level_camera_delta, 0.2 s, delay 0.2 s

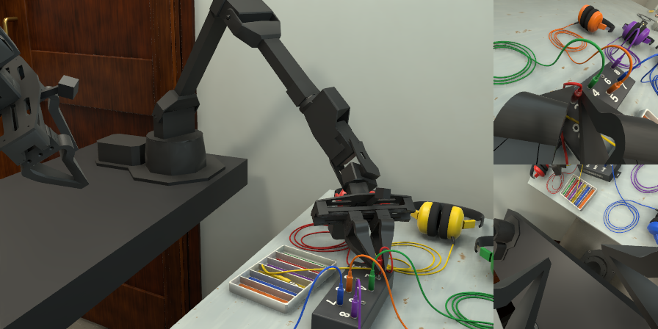R -193 182 562, 35 81 46, 39 32 -86, 66. L 186 366 670, 12 58 -81, -99 -1 -15, 7. Camera 416, 0 31 95, 100 0 0

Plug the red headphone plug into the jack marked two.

R500500500 L500506500500500500493
